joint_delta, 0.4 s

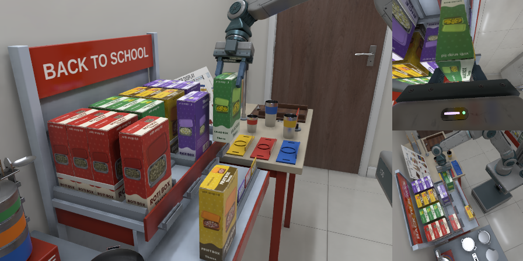R joints 26 32 8 79 30 78 -111, 611 -77 299, 7 56 -82, -99 12 0, 54. Torso joints 541. Base. Camera 451 785 478, 27 -90 -35, -96 -28 -2

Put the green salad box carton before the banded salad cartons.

R421477528542507430576496 B500500500
